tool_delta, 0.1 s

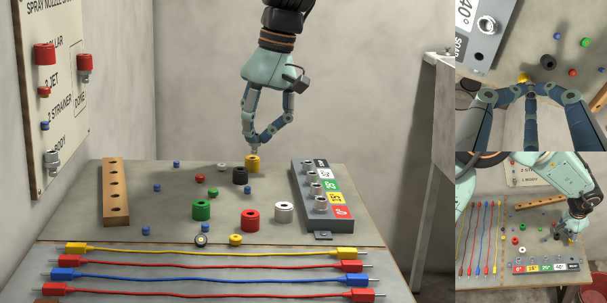R 54 299 957, -18 98 0, -98 -18 1, 12, tips 0 -15 146, 12 7 147, -13 7 146. Camera 373, 1 33 94, 100 -2 0

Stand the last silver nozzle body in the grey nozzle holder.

R500451490502500500488t500506498i491495495m507496496
